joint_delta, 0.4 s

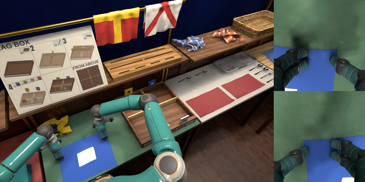R joints 99 43 -96 83 94 -65 -120, 529 -111 798, 0 1 -100, -100 1 0, 35, tips 0 -27 145, 12 26 146, -12 26 146. L joints 76 45 -61 86 72 -87 -127, 529 156 799, 1 0 -100, 100 -1 1, 36, tips 0 27 145, 12 -26 147, -12 -26 147. Torso joints 450. Base. Camera -85 -11 1795, 61 -35 -71, -48 -88 2

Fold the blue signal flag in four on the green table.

R497497500496498502499502t500499500i500500500m500501500 L498499499498498503499501t500500500i500500499m500500499 B500500500
